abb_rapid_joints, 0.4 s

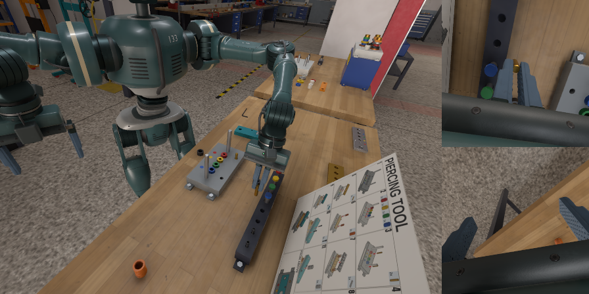R joints -20 108 25 124 106 -84 40, 340 -344 205, -1 -1 -100, -1 100 -1, 110. L joints 95 27 -107 76 -79 62 -14, 577 106 104, 14 -22 -97, -87 -50 -1, 8. Torso joints 435. Base. Camera 853 -228 549, -65 46 -61, 54 84 6
T_ROB_R: MoveAbsJ [-19.8,107.6,24.7,124.5,105.9,-84.5,39.9], vmax, fine, tool0;
T_ROB_R: g_MoveTo 110.0;
T_ROB_L: MoveAbsJ [95.1,27.1,-106.9,75.7,-78.5,62.3,-14.1], vmax, fine, tool0;
T_ROB_L: g_MoveTo 8.4;
Set_torso [434.9];
Set_base [0.0,0.0,0.0];

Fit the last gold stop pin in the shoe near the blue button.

T_ROB_L: MoveAbsJ [97.6,34.0,-110.7,99.4,-87.8,58.3,4.0], vmax, fine, tool0;
T_ROB_L: g_MoveTo 0.3;
Set_base [-0.2,0.1,0.0];
